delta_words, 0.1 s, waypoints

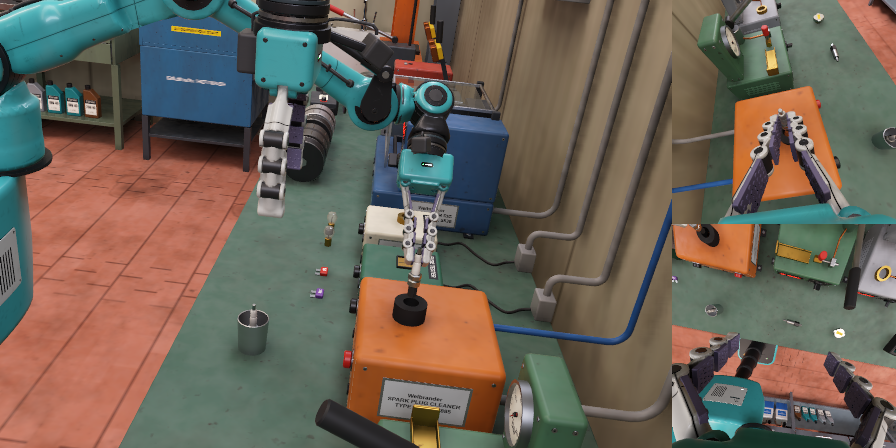R -30 256 606, 0 100 0, -8 0 -100, 116. L 170 454 877, -6 71 -70, -100 0 8, 10. Camera 693, 4 43 90, 100 -10 0

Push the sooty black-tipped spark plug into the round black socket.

R right 0 tipaway 0 L down 5 away 1 tipaway 0 close 10
